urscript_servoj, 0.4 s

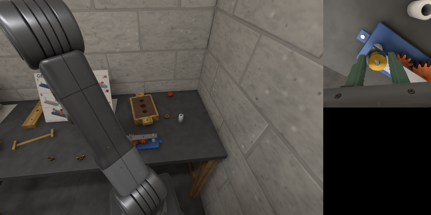R joints -30 34 111 0 35 1, 410 129 78, 0 0 -100, 50 -87 0, 35. Torso joints 458. Base. Camera -89 -22 705, 70 -20 -69, -27 -96 0
servoj([-0.5288, 0.5898, 1.9317, -0.0011, 0.6165, 0.0099])
rq_move(174)
set_torso([0.458])
set_base([0.000, 0.000, 0.0000])

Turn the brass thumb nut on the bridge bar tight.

servoj([-0.5263, 0.5899, 1.9315, 0.0028, 0.6191, -0.9245])
